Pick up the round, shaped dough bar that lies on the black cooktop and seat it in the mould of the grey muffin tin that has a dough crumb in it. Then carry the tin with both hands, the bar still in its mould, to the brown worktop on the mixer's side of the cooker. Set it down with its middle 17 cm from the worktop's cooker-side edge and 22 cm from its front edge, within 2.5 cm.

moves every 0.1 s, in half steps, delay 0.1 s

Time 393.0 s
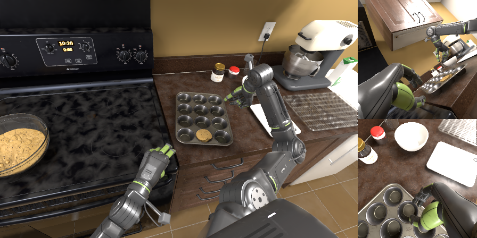C548 R569635409441578522579551533025t515526624i524567626m507567625r490540566l479539560e612634343 L504643337535558574475582448025t515474625i524433626m507433625r490459566l478460559e436658231

hold
hold
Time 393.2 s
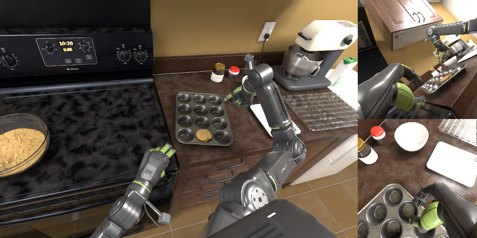C548 R569635409441578522579551533025t515526624i524567626m507567625r490540566l479539560e612634343 L504643337535558574475582448025t515474625i524433626m507433625r490459566l478460559e436658231

hold
hold
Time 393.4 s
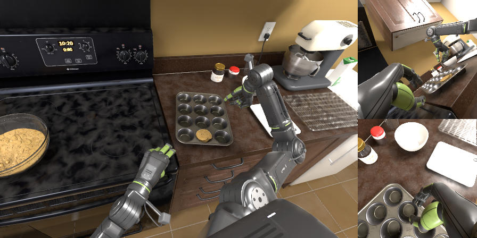C548 R569635409441578522579551533025t515526624i524567626m507567625r490540566l479539560e612634343 L504643337535558574475582448025t515474625i524433626m507433625r490459566l478460559e436658231

done
